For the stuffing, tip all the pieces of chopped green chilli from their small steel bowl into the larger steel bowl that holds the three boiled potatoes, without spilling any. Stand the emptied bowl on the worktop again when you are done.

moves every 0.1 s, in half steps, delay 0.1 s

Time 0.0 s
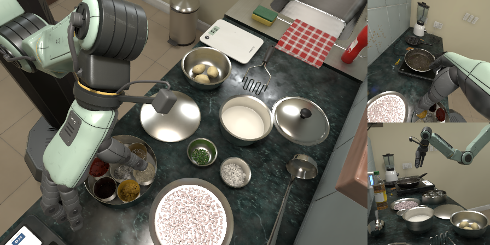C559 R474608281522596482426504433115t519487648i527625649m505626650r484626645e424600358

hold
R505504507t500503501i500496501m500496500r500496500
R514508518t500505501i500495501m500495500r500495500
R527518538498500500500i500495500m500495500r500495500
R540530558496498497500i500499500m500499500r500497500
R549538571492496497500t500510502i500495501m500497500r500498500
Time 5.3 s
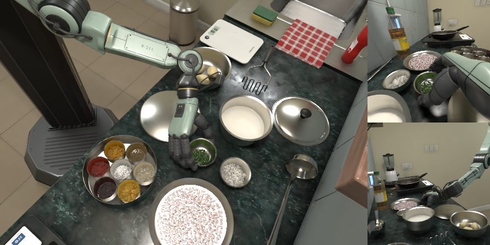C559 R524669326547574452438489422079t520506649i527608650m505601650r484601645e433606393

Rt501520499i500490500m500497499
Rm501495499
Rt501518499i500489500m500493499r500499500
hold
hold
R500488500
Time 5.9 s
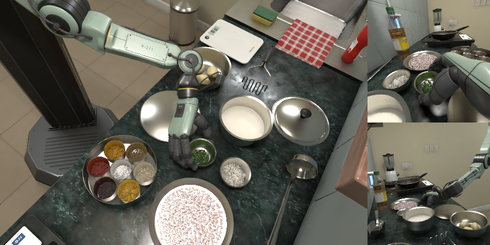C559 R524669326547574452438489422075t520510649i528606650m505602650r484599645e433606393

R500474502
R499454504
R499434508500498500500
R498428516500494500500
R497430522498490500500
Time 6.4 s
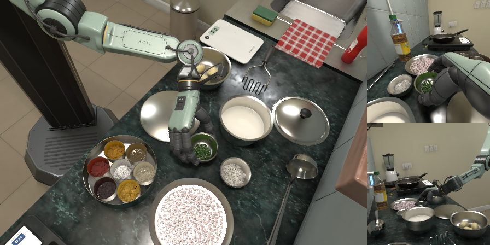C559 R524660327547574452439489422075t520510649i528606650m505602650r484599645e429609394

R496438528498486500500
R495446536500476500500
R494452546500470500500
R492460559498466500500
R492468570498466500500
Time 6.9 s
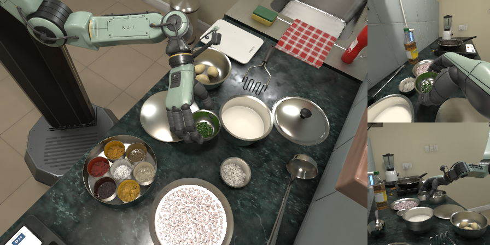C559 R523644335554574460452489413075t520510649i528606650m505602650r484599645e418618398

R491478576500466500500
R493484582500466500500
R492492586501468504500
R492496586503470510500
R493500582504472517500
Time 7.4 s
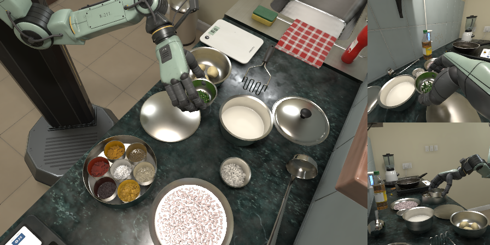C559 R521637360563575481485488402075t520510649i528606650m505602650r484599645e404626403

R493504578505474521500
R496508574505474525500
R496508572502474527500
R494512570502476527500
R497514568500476526500
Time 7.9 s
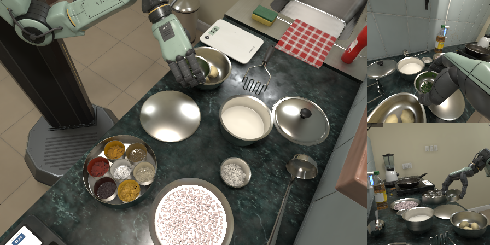C559 R518638382549587498513491401075t520510649i528606650m505602650r484599645e403627407

R496520570499476524500
R495524566499480522500
R497522550500488514500
R497516534499494506500
R498508516
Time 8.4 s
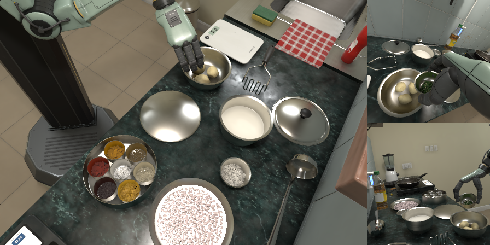C559 R517645401530595505533494406075t520510649i528606650m505602650r484599645e407625412

hold
hold
hold
hold
R501498496501496506500
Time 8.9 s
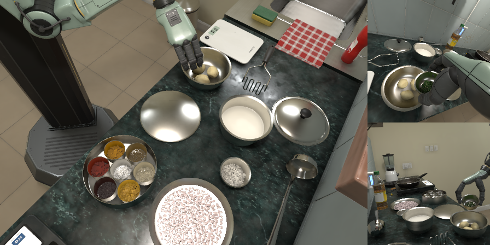C559 R516646403529596505533494406075t520510649i528606650m505602650r484599645e407625413

R503498494500490512500t500517499i498489500m501493499
R507498491498482518500
R510498489493478521500
R512496490491476523500
R511498491490474525500
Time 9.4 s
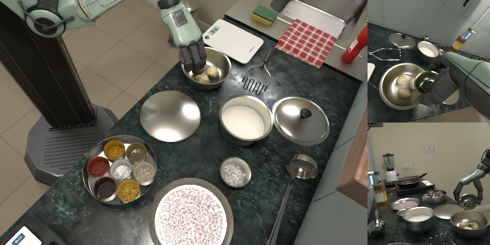C559 R517645401516599505545497411075t519510649i526606650m505602650r484599645e411622412

R511498491491476523500
R511500491489476523500
R513502494487474522500
R513500496487474520500
R512502498487476518500
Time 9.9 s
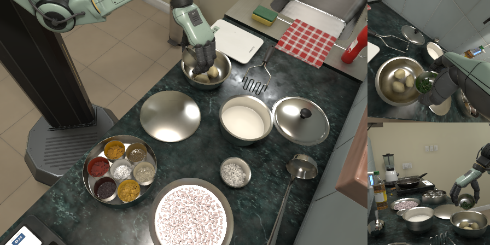C559 R520646398492600495566502425075t519510649i526606650m505602650r484599645e420617411

R514502500485476518500
R514502500483476518500
R514504502481476518500
R514504502481474518500
R514504502482474516500
